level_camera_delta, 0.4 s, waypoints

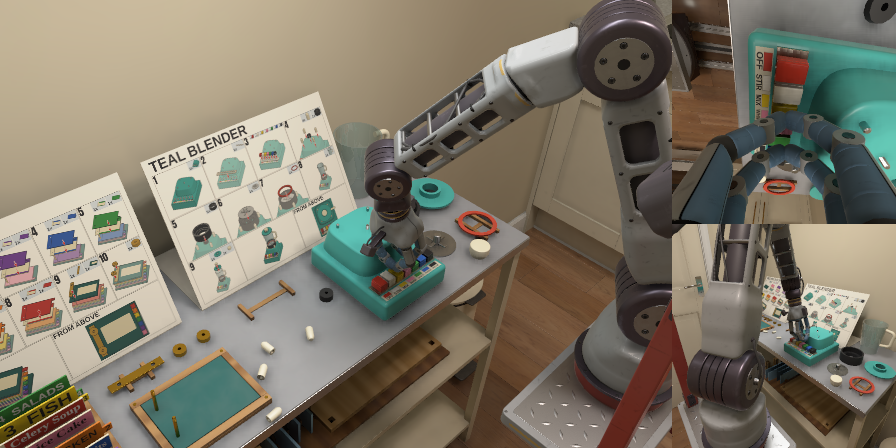R 143 828 913, 19 96 23, -78 0 62, 0, tips 18 -3 146, 18 7 146, -18 5 147, -18 -5 147. Base. Camera 924, 2 63 77, 100 -2 0

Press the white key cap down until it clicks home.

R486509487500500501500t500517491i500475486m500473484r500527484 B500500500
